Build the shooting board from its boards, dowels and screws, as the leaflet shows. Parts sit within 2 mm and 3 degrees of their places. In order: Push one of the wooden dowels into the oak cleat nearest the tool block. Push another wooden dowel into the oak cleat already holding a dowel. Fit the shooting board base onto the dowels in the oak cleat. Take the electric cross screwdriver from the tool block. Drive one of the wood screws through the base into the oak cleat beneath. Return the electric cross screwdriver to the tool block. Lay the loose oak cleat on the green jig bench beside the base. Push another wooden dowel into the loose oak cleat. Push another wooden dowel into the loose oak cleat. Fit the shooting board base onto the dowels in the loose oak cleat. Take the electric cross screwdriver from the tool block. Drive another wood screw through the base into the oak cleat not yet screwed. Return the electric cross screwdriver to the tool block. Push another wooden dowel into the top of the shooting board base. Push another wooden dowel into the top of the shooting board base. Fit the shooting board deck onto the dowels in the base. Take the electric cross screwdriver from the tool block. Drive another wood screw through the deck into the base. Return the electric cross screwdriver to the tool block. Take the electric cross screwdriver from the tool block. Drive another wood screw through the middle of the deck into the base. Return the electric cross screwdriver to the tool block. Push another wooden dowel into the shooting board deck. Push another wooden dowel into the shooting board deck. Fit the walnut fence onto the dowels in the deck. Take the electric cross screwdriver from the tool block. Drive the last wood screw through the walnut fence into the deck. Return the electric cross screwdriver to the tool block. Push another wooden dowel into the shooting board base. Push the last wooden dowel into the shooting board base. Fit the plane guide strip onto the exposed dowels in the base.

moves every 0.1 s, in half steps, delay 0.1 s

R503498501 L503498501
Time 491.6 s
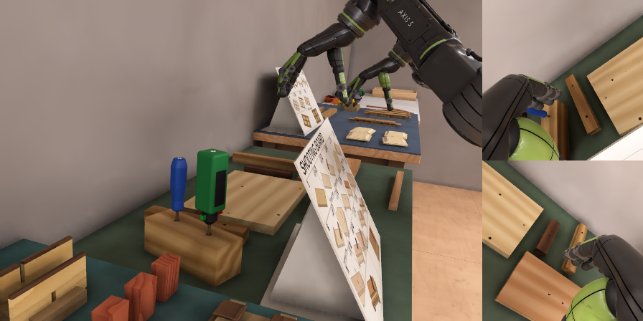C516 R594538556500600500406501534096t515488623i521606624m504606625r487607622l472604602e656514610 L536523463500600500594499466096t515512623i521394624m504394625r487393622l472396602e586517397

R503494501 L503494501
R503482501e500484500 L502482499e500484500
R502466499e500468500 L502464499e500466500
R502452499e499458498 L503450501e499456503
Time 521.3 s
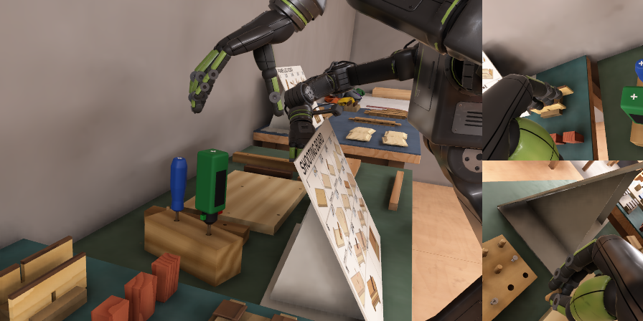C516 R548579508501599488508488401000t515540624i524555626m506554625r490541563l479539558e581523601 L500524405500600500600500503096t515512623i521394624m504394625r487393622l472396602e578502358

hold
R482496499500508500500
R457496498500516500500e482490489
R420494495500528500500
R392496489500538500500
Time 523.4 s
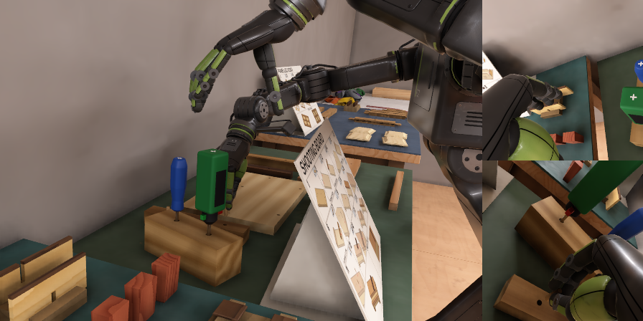C516 R499583463495599487460486409000t515540624i524555626m506554625r490541563l479539558e552526553 L500524406500600500600500503096t515512623i521394624m504394625r487393622l472396602e578502358

R502496502
hold
hold
R502496502
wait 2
R504504501
R507512503e502504498
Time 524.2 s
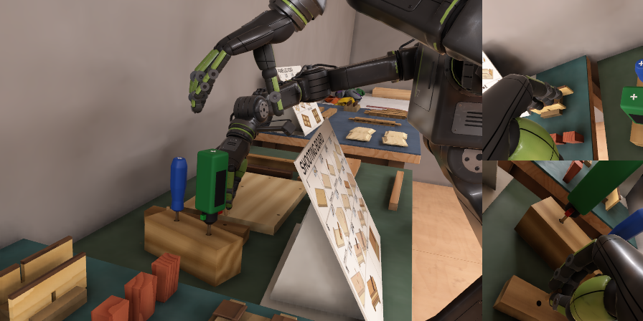C516 R499583463495599487461486409000t515540624i524555626m506554625r490541563l479539558e552526553 L500524406500600500600500503096t515512623i521394624m504394625r487393622l472396602e578502358

R507518503e501504496
R505520503
R502516500
R500510500
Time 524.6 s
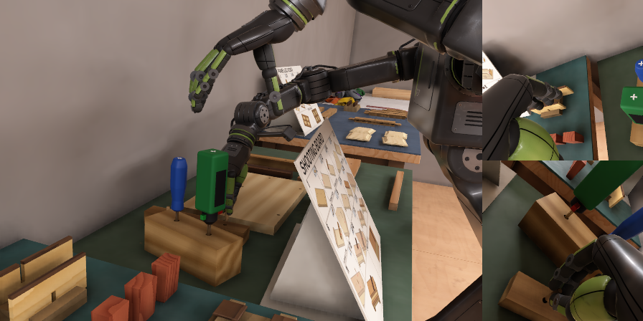C516 R499587463495599487460486409000t515540624i524555626m506554625r490541563l479539558e552527553 L500524406500600500600500503096t515512623i521394624m504394625r487393622l472396602e578501358

R498504498
R498502500
hold
R503502504
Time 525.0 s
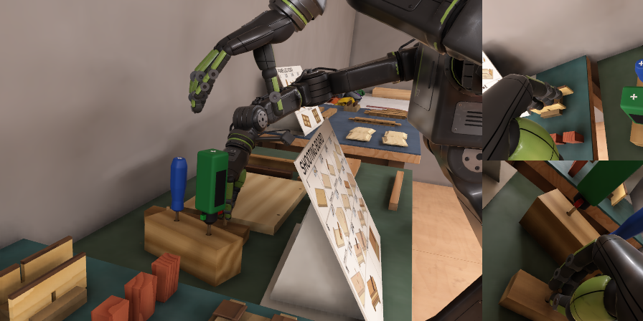C516 R499589462495599487460486409000t515540624i524555626m506554625r490541563l479539558e552528551 L500524406500600500600500503096t515512623i521394624m504394625r487393622l472396602e578501358

R505502503
R505502503
hold
hold
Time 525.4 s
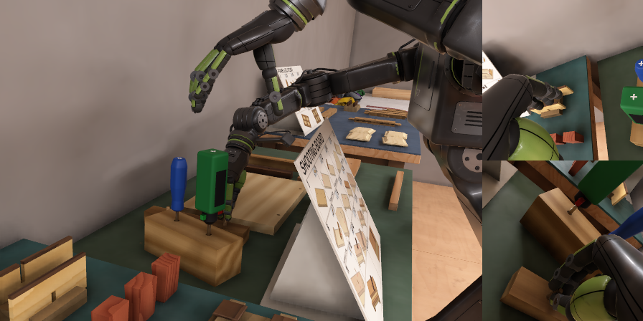C516 R499589463495599487460486409000t515540624i523555625m506554625r490541563l479539558e553529552 L500524406500600500600500503096t515512623i521394624m504394625r487393622l472396602e578501358

R504496501
R504492501
hold
R502492502
hold
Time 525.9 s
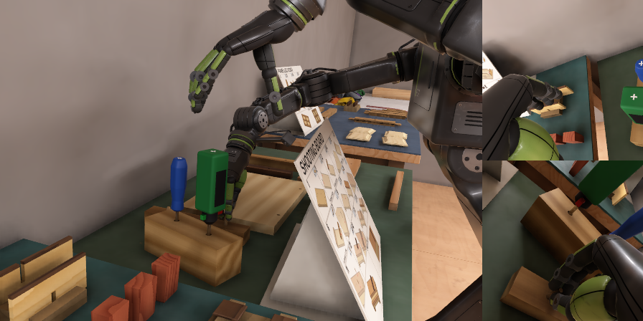C516 R499589463495599488460487409000t515540624i523555625m506554626r490541563l479539558e553529552 L499524406500600500600500503096t515512623i521394624m504394625r487393622l472396602e578501358

hold
hold
hold
hold
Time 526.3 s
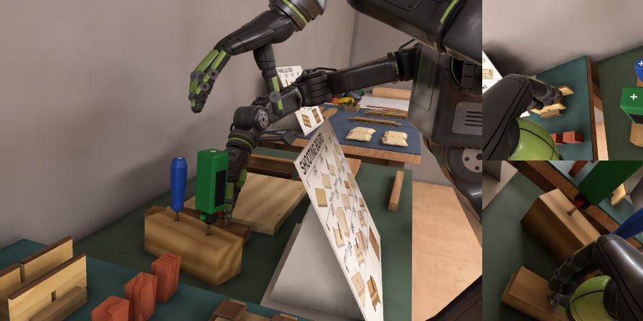C516 R499589463495599487460486409000t515540624i523555625m506554626r490541563l479539558e553528552 L500524406500600500600500503096t515512623i521394624m504394625r487393622l472396602e578501358

hold
R502494502
hold
R502496502
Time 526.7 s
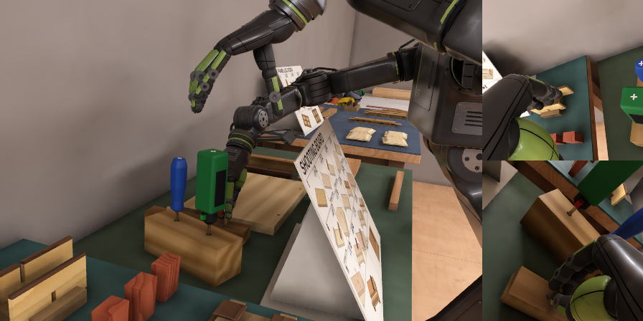C516 R499588463495599487461486409000t515540624i523555625m506554626r490541563l479539558e553528552 L500524406500600500600500503096t515512623i521394624m504394625r487393622l472396602e578501358

hold
R502498502m500500499l500500499
R502502502t500498500i500502500m500503500r500500501l501500500
Rt500493500i500505500m500506500r500500502l500500502
Rt500492500i500506500m501507500l500500502
R502494502r500500502
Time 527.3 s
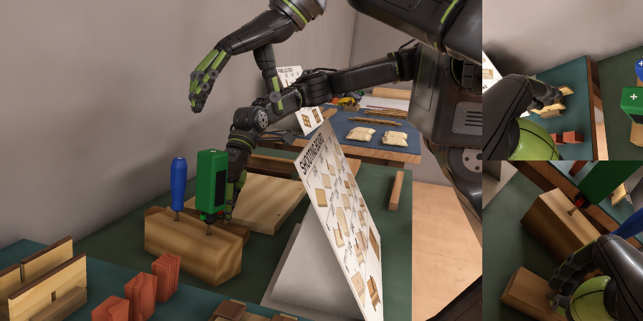C516 R499589463495599487460486409007t515537624i523558625m506558625r490540565l479539559e553529552 L500524406500600500600500503096t515512623i521394624m504394625r487393622l472396602e578501358

R502488502m500502500
R500480500502500500500
R497474494506500499500
R494476487509502496500
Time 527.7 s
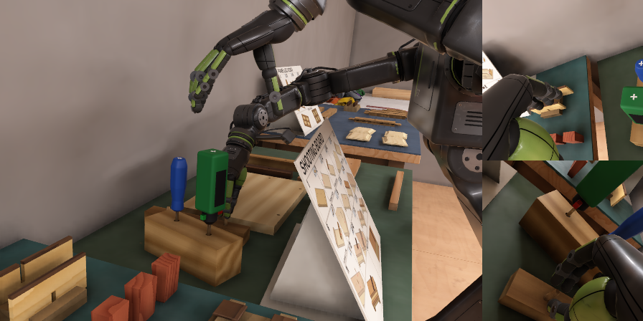C516 R499587463495599488461487409014t515532624i524562626m506562625r490540566l478539559e552528552 L500524406500600500600500503096t515512623i521394624m504394625r487393622l472396602e578501358

R490488481513500494500
R488494482513500494500
R494496487511500496500
R497496494
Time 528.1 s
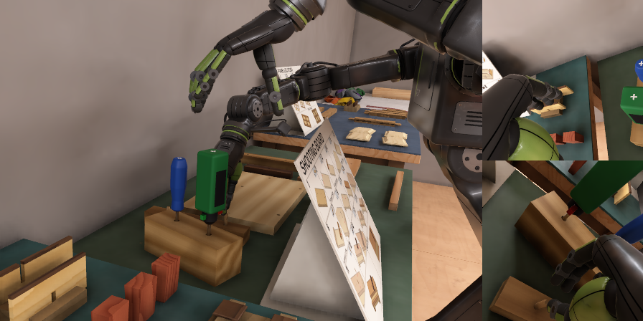C516 R496584459499600497460497408014t515532624i524562626m506562625r490540566l478539559e550523542 L499524405500600500600500503096t515512623i521394624m504394625r487393622l472396602e578501358

R500496500502500500500
hold
hold
hold
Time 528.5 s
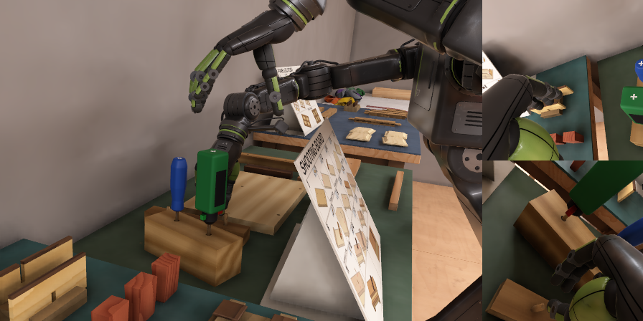C516 R496584459500600499460500408014t515532624i524562626m506562625r490540566l478539559e550523541 L500524406500600500600500503096t515512623i521394624m504394625r487393622l472396602e578501358

hold
hold
R502500502
hold
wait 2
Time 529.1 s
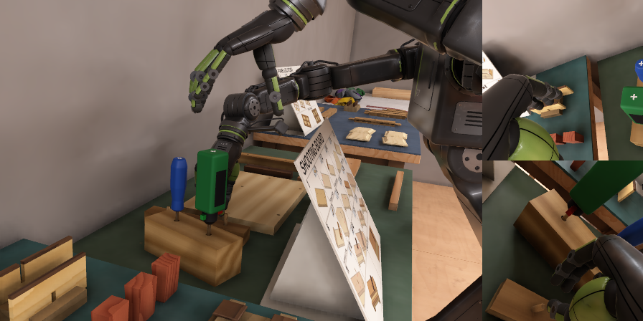C516 R496585458500600499460499408014t515532624i524562626m506562625r490540566l478539559e550523540 L500524406500600500600500503096t515512623i521394624m504394625r487393622l472396602e578501358

R506504499
R509508496
R508512497502500500500
R504512501
R505518503
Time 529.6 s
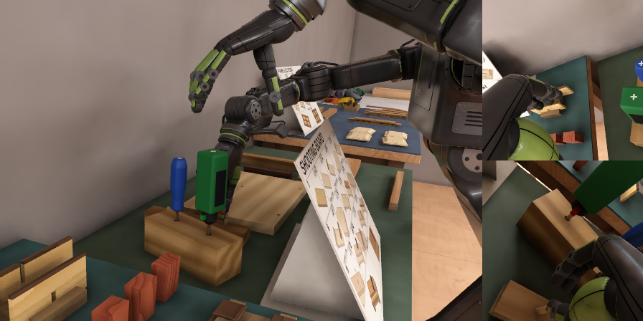C516 R497586458500600500460500408015t515532624i524562626m506562625r490540566l478539559e550524539 L500524406500600500600500503096t515512623i521394624m504394625r487393622l472396602e578501358

R505526505
R505534505
R503538506t501499501
R503540506502500498500
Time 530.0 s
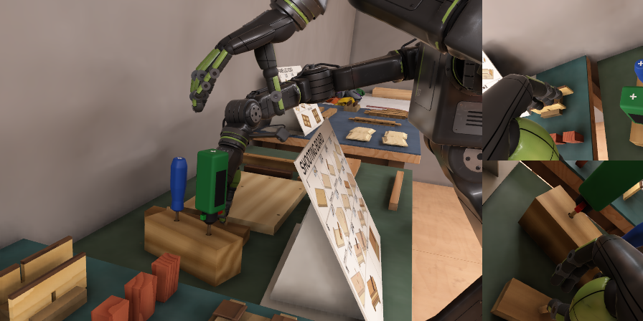C516 R497588458500600500460500408014t514533624i524562626m506562625r490540566l478539559e550525539 L500523406500600500600500503096t515512623i521394624m504394625r487393622l472396602e578501358

R505540505
R505540507
hold
Rt502498502
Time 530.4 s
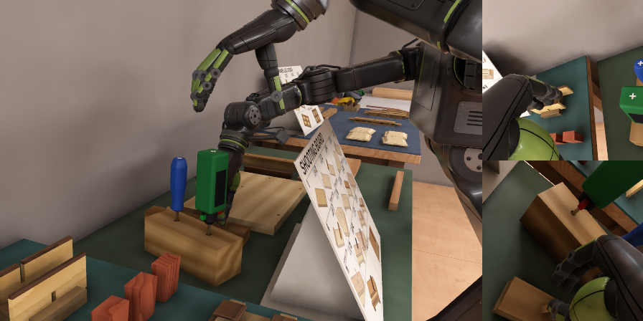C516 R497589458501600501460501408013t514533624i524562626m506562625r490540566l478539559e551526537 L500523406499600500600501503096t515512623i521394624m504394625r487393622l472396602e578501358

hold
R503532506t502497502
R503506506e500496510
R503474506t502496502e496478521
R503446504t503495502e491470520
R505436503t500500499e493468518
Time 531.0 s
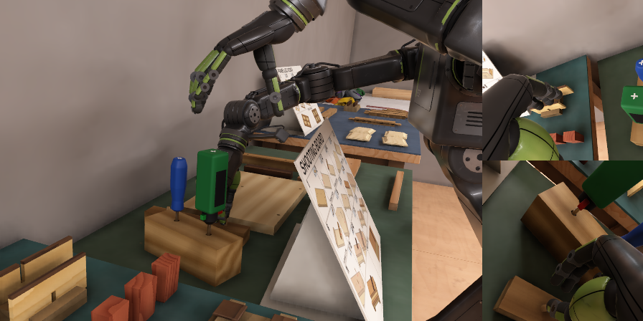C516 R497588458501600502460502408015t516531625i524562626m506562625r490540566l478539559e550524539 L499524405500600500600500503096t515512623i521394624m504394625r487393622l472396602e578502358

R507458503
R505482503t499502499
hold
hold
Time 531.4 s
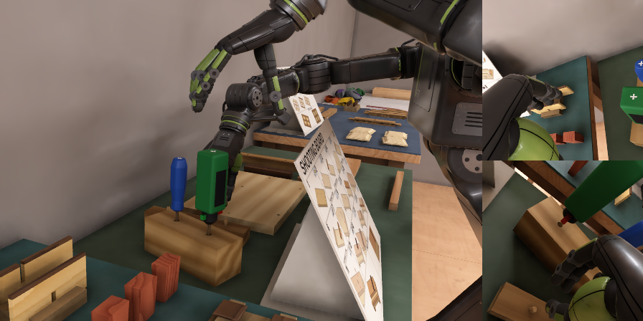C516 R497579459501600501460501408015t516531625i524562626m506562625r490540566l478539559e549519541 L500523406500600500600500503096t515512623i521394624m504394625r487393622l472396602e578502358

Rt499500500 B500500499
B500506493
B499516481
B498528468
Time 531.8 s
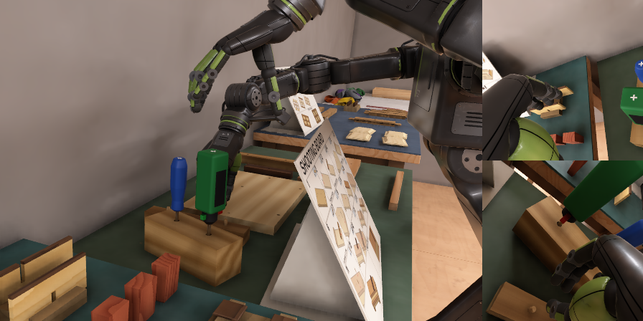C516 R496579459501600501459501409015t515532625i524562626m506562625r490540566l478539559e550519540 L498523407500600500600500501096t515512623i521394624m504394625r487393622l472396602e574502356

B498538458
B499545450
B499549445
B499548445
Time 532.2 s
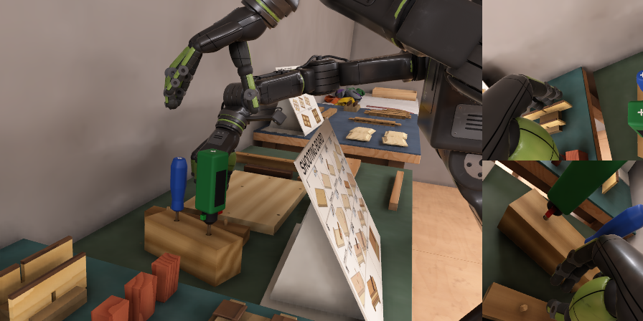C516 R492579459501600501449501414015t515532625i524562626m506562625r490540566l478539559e554519535 L489523407500600500600500490096t515512623i521394624m504394625r487393622l472396602e560502349

B499545448
B499539454
B499531464
B499521476
